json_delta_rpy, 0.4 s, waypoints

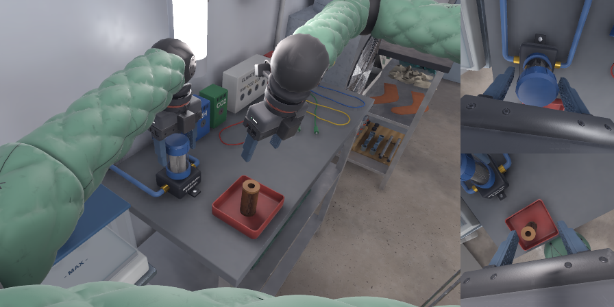R 581 22 162, 24 -7 -97, -29 -96 0, 68. L 755 90 105, 0 0 -100, -10 -100 0, 76. Base. Camera 355 485 562, 42 -65 -64, -81 -58 6

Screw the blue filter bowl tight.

{"right": {"position": {"x": 0.1, "y": -0.1, "z": -0.1}}, "left": {"position": {"x": 0.0, "y": 0.0, "z": -0.1}, "rotation": {"roll": 0.1, "pitch": 0.0, "yaw": 50.5}}}
